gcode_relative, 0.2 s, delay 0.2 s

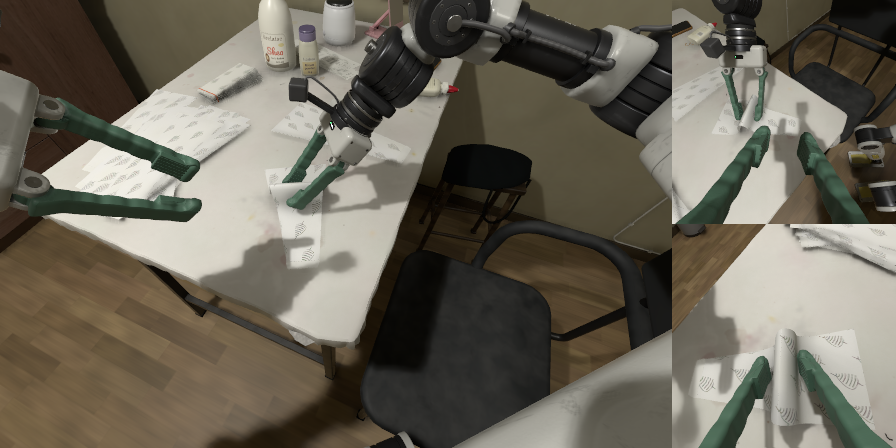R 618 -93 36, 8 61 -79, 99 -13 0, 33. L 520 44 199, 2 -72 -70, -97 15 -18, 34. Camera 258 -27 436, 54 -21 -81, -37 -93 0

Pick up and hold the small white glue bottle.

T1 G91 G1 X0.0 Y0.0 Z-0.5
T2 G91 G1 X0.0 Y0.1 Z0.0
